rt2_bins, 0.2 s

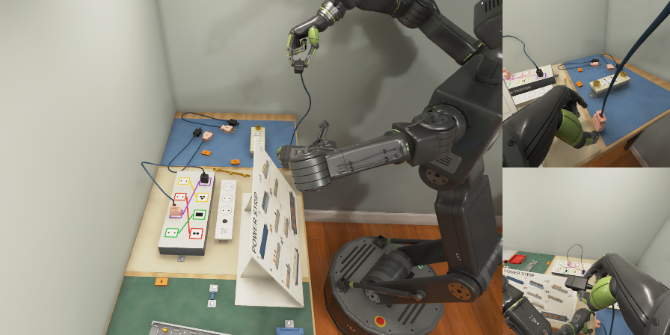R 438 264 1282, -33 48 -81, 82 58 0, 10, tips 15 30 123, 16 65 125, 6 45 63, -10 43 56, -22 42 51. L 461 235 879, 38 -38 -84, -80 -59 -9, 34, tips 15 -13 124, 15 -81 125, 6 -44 74, -9 -41 66, -21 -39 59. Base. Camera -123 1023 1768, 51 -51 -70, -71 -71 1

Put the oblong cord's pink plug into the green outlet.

0 128 128 128 128 128 128 255 128 128 128 128 128 128 128 128 128 128 128 128 128 128 128 128 128 128 128 128 128 163 128 128 128 128 128 128 128 128 128 128 128 128 128 128 128 128 128 128
